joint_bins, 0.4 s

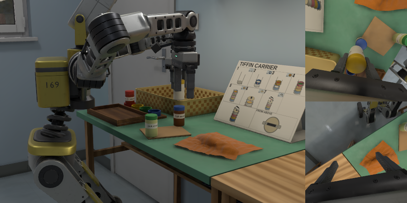R joints -6 115 26 118 -59 93 -144, 325 -334 237, 0 0 -100, 0 100 0, 110. L joints 101 32 -86 96 -80 99 -4, 448 113 177, 1 0 -100, -94 -35 -1, 46. Torso joints 334. Base. Camera -35 -1438 446, 23 95 -20, 97 -23 -1

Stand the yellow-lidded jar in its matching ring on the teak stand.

128 128 128 128 128 128 128 255 124 188 130 173 127 130 112 84 128 128 128 128
